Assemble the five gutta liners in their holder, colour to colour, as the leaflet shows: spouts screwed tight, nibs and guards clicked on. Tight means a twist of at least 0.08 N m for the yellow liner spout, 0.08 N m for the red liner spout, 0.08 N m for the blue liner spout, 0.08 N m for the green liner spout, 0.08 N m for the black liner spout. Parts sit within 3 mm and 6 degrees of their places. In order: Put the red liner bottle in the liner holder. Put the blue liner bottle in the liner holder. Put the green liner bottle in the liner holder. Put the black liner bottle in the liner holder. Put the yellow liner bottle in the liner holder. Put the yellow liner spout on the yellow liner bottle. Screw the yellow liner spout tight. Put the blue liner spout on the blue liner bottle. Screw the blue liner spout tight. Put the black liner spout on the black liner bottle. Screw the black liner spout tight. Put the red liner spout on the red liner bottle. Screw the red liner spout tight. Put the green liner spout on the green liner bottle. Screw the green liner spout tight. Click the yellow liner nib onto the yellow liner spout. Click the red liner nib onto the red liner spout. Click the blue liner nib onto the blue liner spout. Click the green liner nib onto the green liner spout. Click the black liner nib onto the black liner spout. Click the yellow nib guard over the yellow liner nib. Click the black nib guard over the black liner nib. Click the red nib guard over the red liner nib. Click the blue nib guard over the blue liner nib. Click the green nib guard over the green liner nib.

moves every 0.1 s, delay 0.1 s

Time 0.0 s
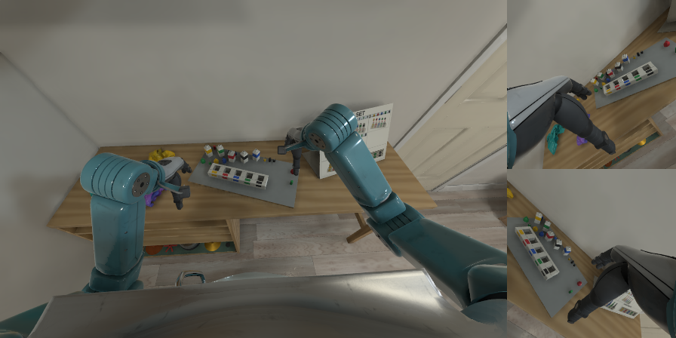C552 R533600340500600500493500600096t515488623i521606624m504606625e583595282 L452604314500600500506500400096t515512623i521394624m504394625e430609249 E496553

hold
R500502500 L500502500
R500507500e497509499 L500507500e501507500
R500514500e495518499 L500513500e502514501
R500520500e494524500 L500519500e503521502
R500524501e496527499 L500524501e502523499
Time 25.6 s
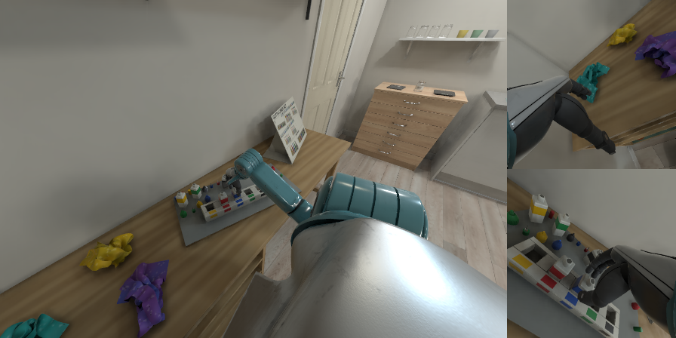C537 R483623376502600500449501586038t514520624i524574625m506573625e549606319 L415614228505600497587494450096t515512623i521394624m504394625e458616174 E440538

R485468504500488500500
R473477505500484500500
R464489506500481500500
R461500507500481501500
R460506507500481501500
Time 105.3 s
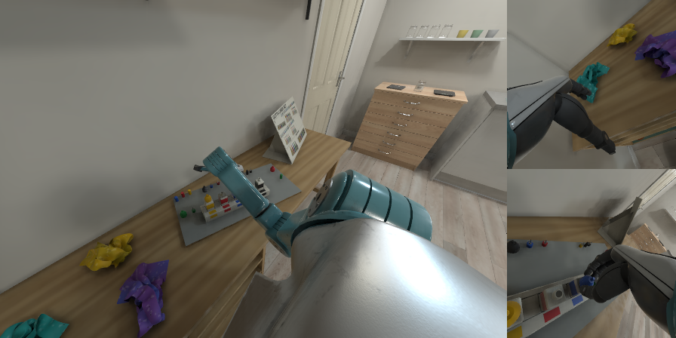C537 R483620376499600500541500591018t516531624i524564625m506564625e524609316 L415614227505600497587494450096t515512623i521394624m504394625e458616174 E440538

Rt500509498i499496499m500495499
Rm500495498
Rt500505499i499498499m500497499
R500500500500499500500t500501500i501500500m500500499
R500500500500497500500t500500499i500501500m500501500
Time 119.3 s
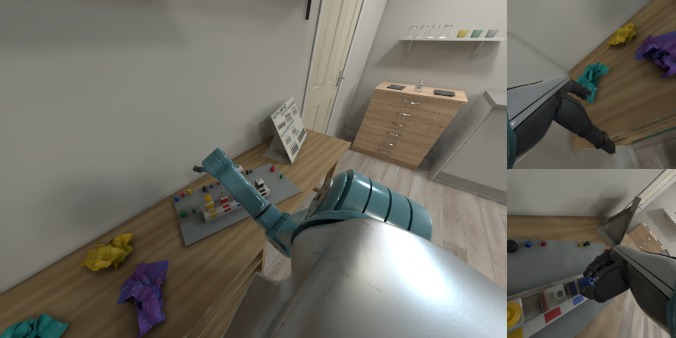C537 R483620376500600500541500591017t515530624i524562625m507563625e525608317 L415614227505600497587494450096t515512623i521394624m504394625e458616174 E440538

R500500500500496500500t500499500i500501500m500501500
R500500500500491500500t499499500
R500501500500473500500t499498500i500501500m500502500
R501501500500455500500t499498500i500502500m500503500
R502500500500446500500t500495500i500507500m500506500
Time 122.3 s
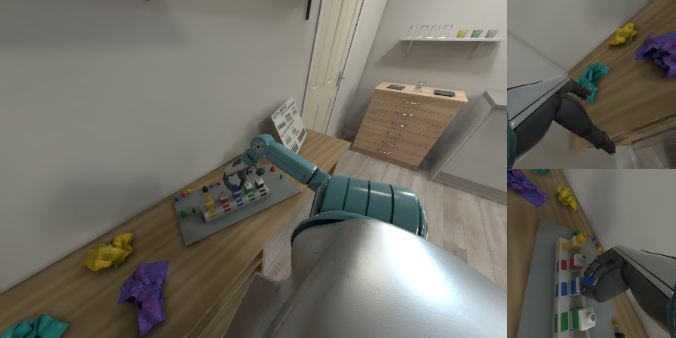C537 R484621376501600500402501521017t515531624i524563625m506564625e563589332 L415614227505600497587494450096t515512623i521394624m504394625e458616174 E440538

R499500500500554500500
R499500499500554500500
R499501499500554500500
R499501499500554500500
R499501500500555499500t504515495i498493498
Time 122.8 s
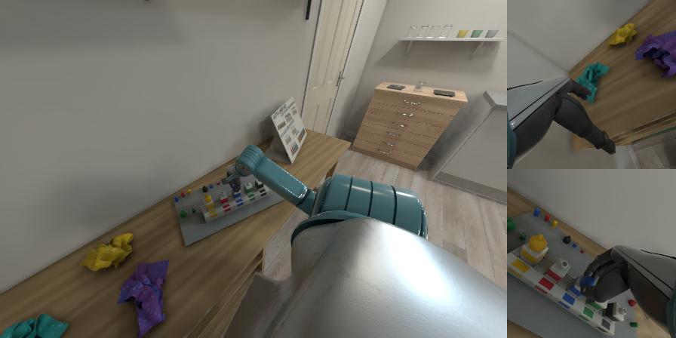C537 R483621376500600500461500592017t514531624i524563625m506564625e554601324 L415614227505600497587494450096t515512623i521394624m504394625e458616174 E440538

R499500500499552499500
R498500500500541499500t507514496e452507495
R499500499500527499500t509515496i499495499e452512480
R500500498500513499500e465511479
R501501498499505499500t511515496
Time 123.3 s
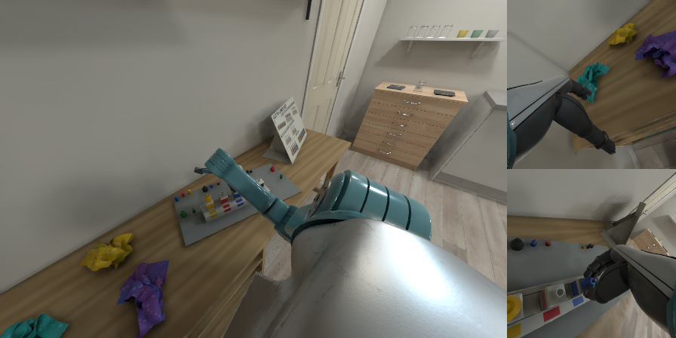C537 R483621376499600500537500593017t510531624i523560624m507566626e529607319 L415614227505600496587494450096t515512623i521394624m504394625e458616174 E440538

Rt509513496i499498499m499490496
Rm499491497
Rt508512497m499490497
Rt504506499i500499500m500495499
Rt497499500m501500500
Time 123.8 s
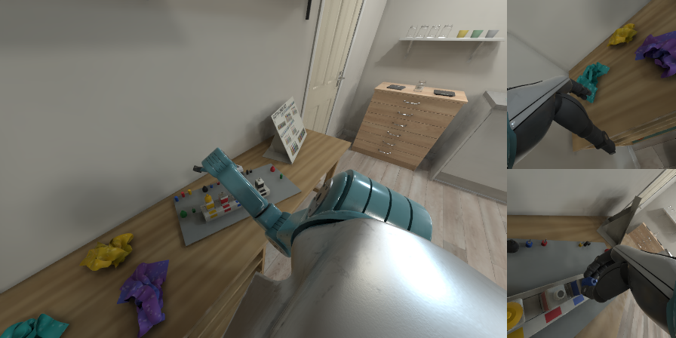C537 R483621376500600500541500591015t516532624i523560624m506566626e525608317 L415614227505600497587494450096t515512623i521394624m504394625e458616174 E440538

R500502500t495497500i501502500m500501500
Rt496497500i500503500m500502500
R500502499t497497500i500504500m500502500
Rt498497500i500504501m500503500
Rt500494500i500506501m500504499
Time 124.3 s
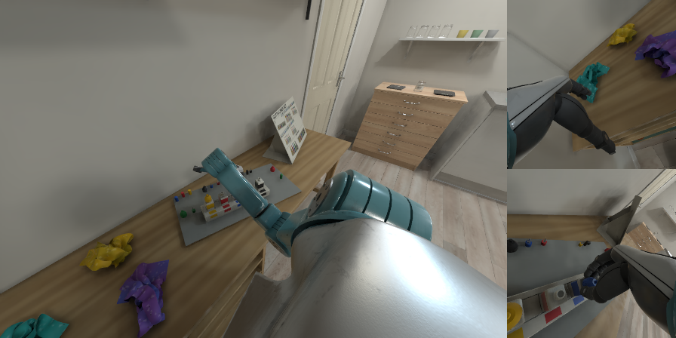C537 R483621376500600500542500591021t514529624i524562624m507569626e525608317 L415614227505600497587494450096t515512623i521394624m504394625e458616174 E440538

Rt501495500i500507501
R500499500t502497500
R499494501i500502500m500498500
R496487502500499500500t501498500i500502500m500499500e485499497
R488485506500494500500e474499493
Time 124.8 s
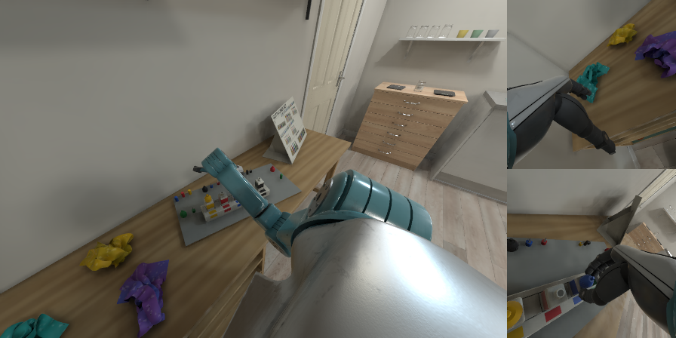C537 R483620376500600500541500591031t514524624i524570625m507572625e525608317 L415614227505600497587494450096t515512623i521394624m504394625e458616174 E440538

R479488509500487500500e476497497
R474497512500483500500
R472506513500482500500
R471511513501482500500
R470513512501482500500
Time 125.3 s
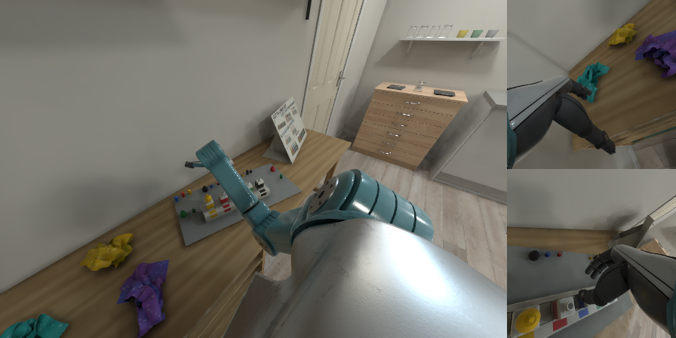C537 R473617381501600499521501598034t515523624i524571625m507571625e515606317 L415614227505600497587494450096t515512623i521394624m504394625e458616174 E440538

R471513512500482501500
R471513513500482501500
R472513513500482501500
R472514513500482501500
R472514513501482501500
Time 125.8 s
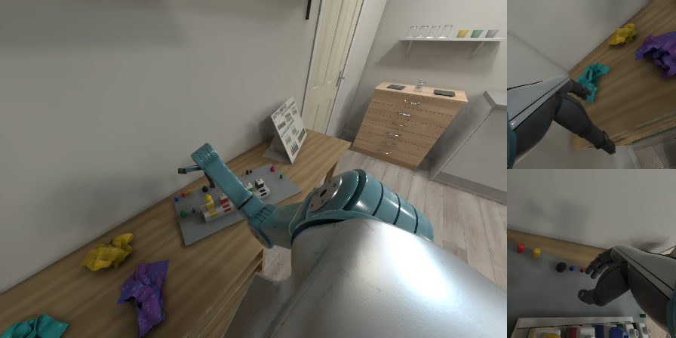C537 R458623387501600499489501599034t515522624i524571625m507571625e512603321 L415613227505600497587494450096t515512623i521394624m504394625e458616174 E440538

R472513512501482501500
R478510510500485501500
R485507507500490500500
R492504504500495500500
R496502502500498501500
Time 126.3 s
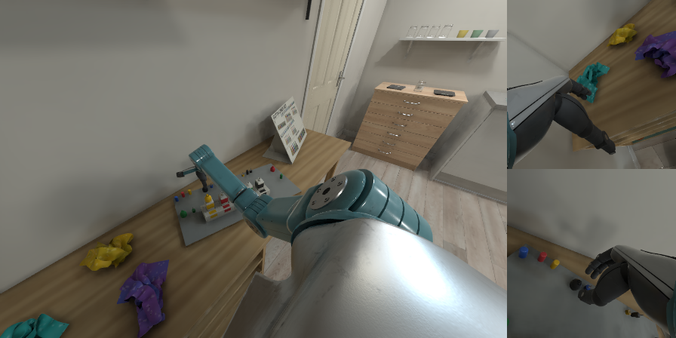C537 R445629392501600500462501593034t515522624i524571625m507571625e509599325 L415613227505600497587494450096t515512623i521394624m504394625e458616174 E440538

hold
hold
R500500500
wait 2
R500507500
R500515500
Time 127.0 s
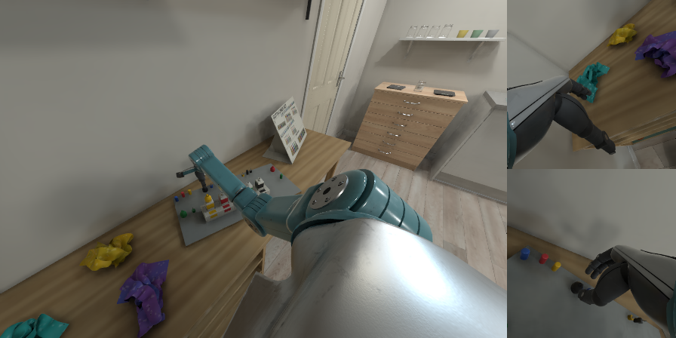C537 R444630393500600500461500592034t515522624i524571625m507571625e508598325 L415614227505600497587494450096t515512623i521394624m504394625e458616174 E440538

R500521499
R500521500t500502500i500498500m500498500
R500516500t501504500i500495500m500495500
R500511500
R500506500t500504500i500495500m500495500
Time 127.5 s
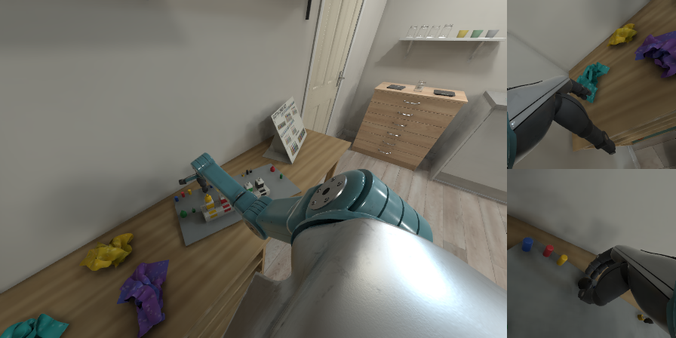C537 R444638393500600499461501592030t515524624i524569625m507570625e509599324 L415614227505600497587494450096t515512623i521394624m504394625e458616174 E440538

R500503500t500503500i500495500m500495500
Rt500503500
Rt500503500m499500500
Rt500504499m500498499
Rt501510498i499496499m500495498
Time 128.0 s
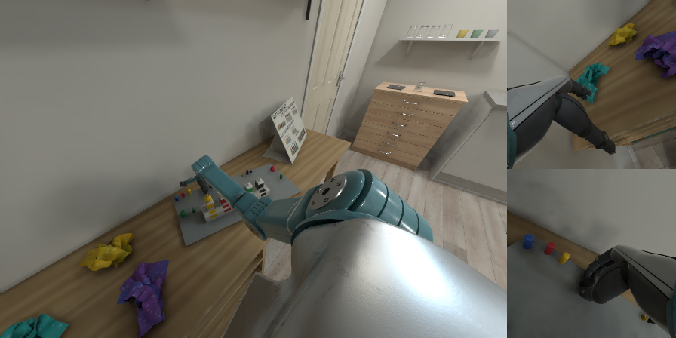C537 R444640393500600500461500592021t515528624i524563625m507564625e509600324 L415614227505600497587494450096t515512623i521394624m504394625e458616174 E440538

Rt501511497i499495498m500494498
hold
Rt501511497i499494498m499493498
R501500501t500511497
hold
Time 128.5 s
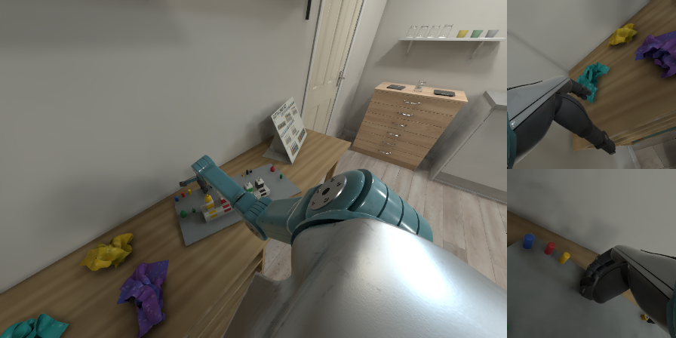C537 R444640393500600500461500592018t516530624i524562625m506564625e509600324 L415614227505600497587494450096t515512623i521394624m504394625e458616174 E440538

hold
R500500500
hold
hold
R500491500
R501482500500498500500
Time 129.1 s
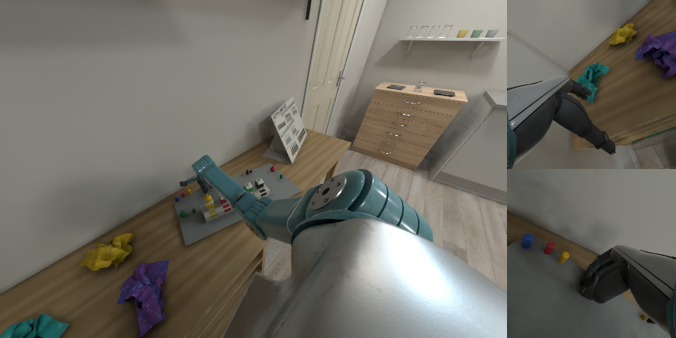C537 R445640393500600499461501592018t515529624i524562625m506563625e509600324 L415614227505600497587494450096t515512623i521394624m504394625e458616174 E440538

R505472500501492500500
R512468499500485500500
R522470499500479500500
R531475499499475500500t500514496i499493498m500492497
R537484499499473499500t500516495
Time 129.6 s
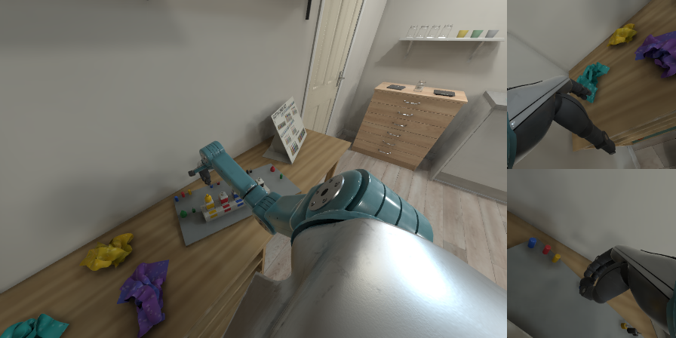C537 R451626393500600501440500580018t515529624i523562625m506563625e516599327 L415614227505600497587494450096t515512623i521394624m504394625e458616174 E440538

R540489499499472500500i499492498m500491496
R541492499499472500500
R541492499500473500500
R541493499500473500500t500515496i499493498m500492497
R542493499499472500500t500514496
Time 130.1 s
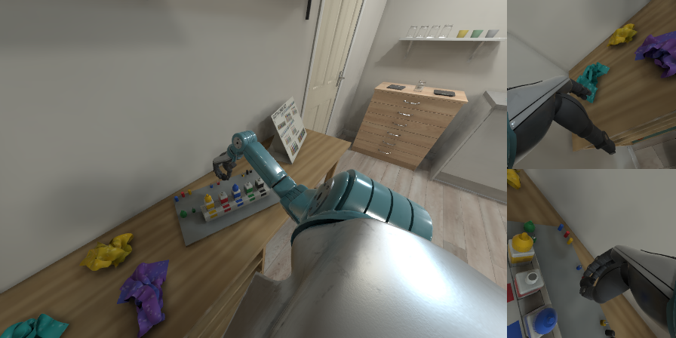C537 R471620392501600501410500543017t515530624i524562625m506563625e536597333 L415614227505600497587494450096t515512623i521394624m504394625e458616174 E440538

R542493499499472500500i499494498m500493497
R541493499499473500500t500513496
R541493499499473500500t500512497i499495499m500493498
R541493499499473500500m500494498
R541494498500473500500t500511497
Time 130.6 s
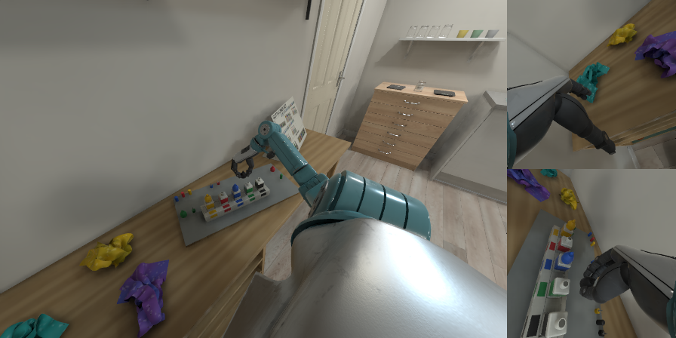C537 R493616392500600501400500495018t515529624i524562625m506563625e550590338 L415614227505600497587494450096t515512623i521394624m504394625e458616174 E440538

R538496499500475500500i499495498
R529501499499481499500t501509498i499496499
R519505500499489499500t501508498i499497499m500494498
R510505500500495499500m500495498e507493502
R504502500t500508498e508493502
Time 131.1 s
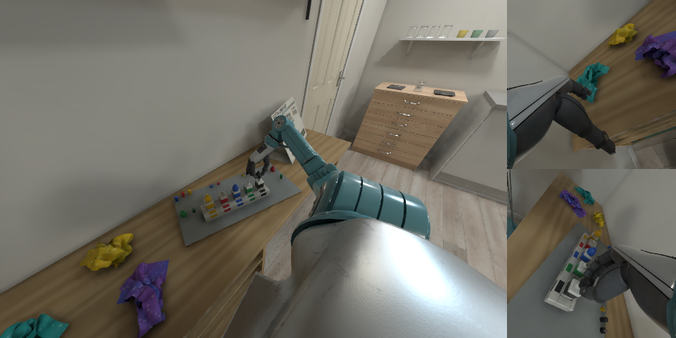C537 R508616391500600500407500462019t515529624i524562625m507563625e555583341 L415614227505600497587494450096t515512623i521394624m504394625e458616174 E440538

R501501500500499499500
hold
hold
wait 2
R500503499
R501506498
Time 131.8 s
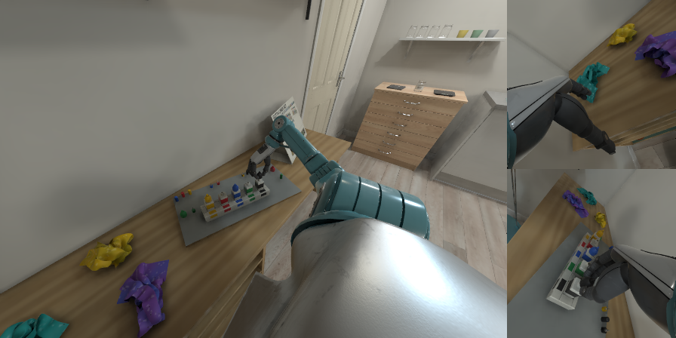C537 R508617391500600500408501461019t515529624i524562625m507563625e557581341 L415613227505600497587494450096t515512623i521394624m504394625e458616174 E440538

R501508498
R500507499
R500505500500502500500
R500502500500507500500
R500502500500526500500
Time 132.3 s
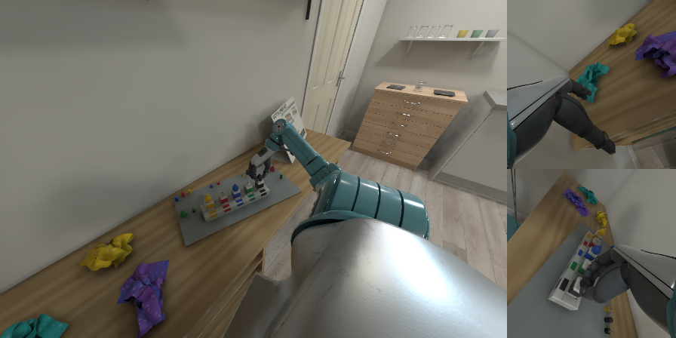C537 R508619391500600500408500462019t515529624i524562625m507563625e558582340 L415614227505600497587494450096t515512623i521394624m504394625e458616174 E440538

R500502500500545500500t501510498
R501501499500556500500
R500501499500558500500t501511497i500496499m499494498e508532462
R500502500500558500500
R500502500500558501500t501509498e489527471
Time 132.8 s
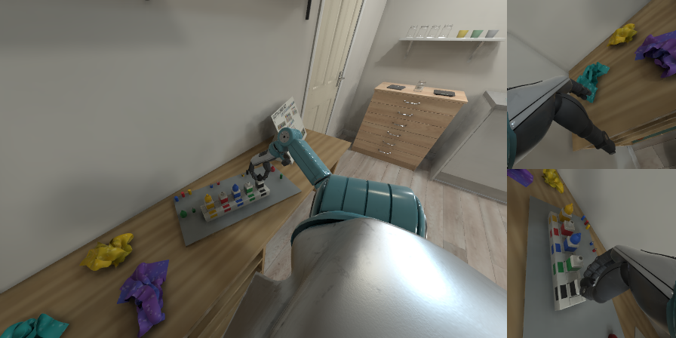C537 R508620391501600500406501534018t514529624i524562625m507564625e564594327 L415614227505600497587494450096t515512623i521394624m504394625e458616174 E440538

R500502499501558500500
R499501499500559500500
R499501500500559500500
R499502500500558500500
R499502500500558500500i499497499m500494498
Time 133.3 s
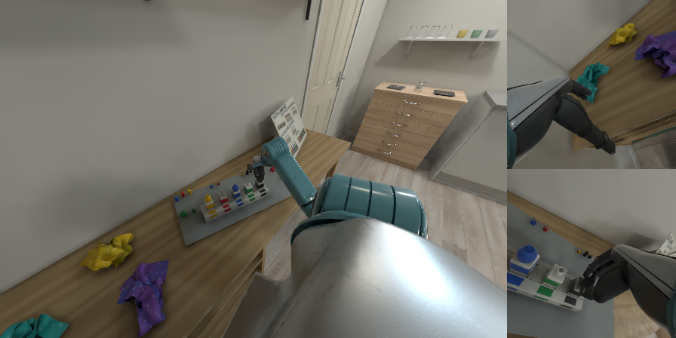C537 R508620391500600499482501598018t515529624i524562625m506564625e553605317 L415614227505600497587494450096t515512623i521394624m504394625e458616174 E440538

R499501499500556499500t501508498
R499501499500543499500m500495498
R499501499500528499500
R500501499500514499500
Rt501509498m500494498
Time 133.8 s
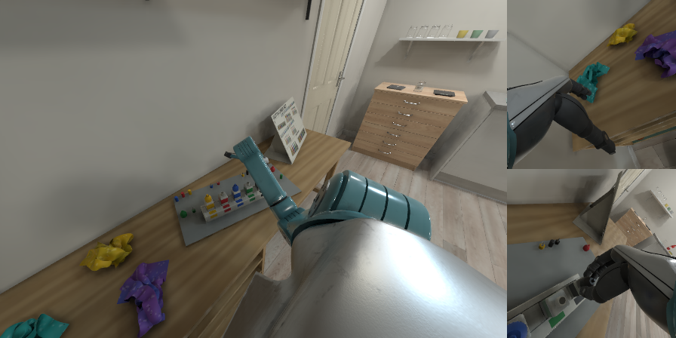C537 R508620391500600500559500580019t515529624i524562625m506564625e533607320 L415614227505600497587494450096t515512623i521394624m504394625e458616174 E440538

R500501500500501500500
hold
hold
R500501500500499500500t501505499i499498499m500497499
R500501500500498500500t499500500i500499500m500499500
R500501500500496500500t500499500i500501500m500501500
